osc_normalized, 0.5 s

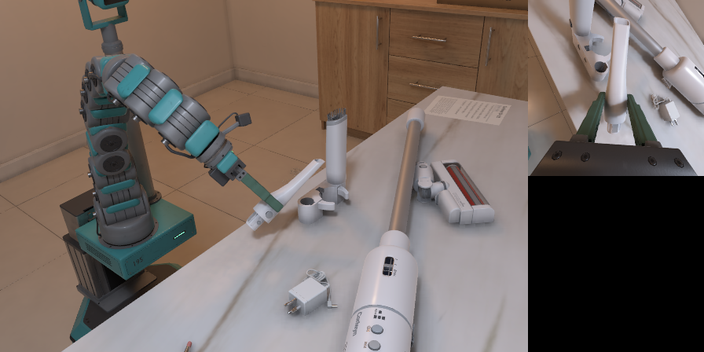R 691 -13 78, 55 37 -75, 79 -54 31, 39. Camera 1279 -619 627, -61 61 -50, 74 67 -9

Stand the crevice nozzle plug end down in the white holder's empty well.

[0.081, 0.215, 0.126, 0.490, -0.268, -0.061, 0.99]
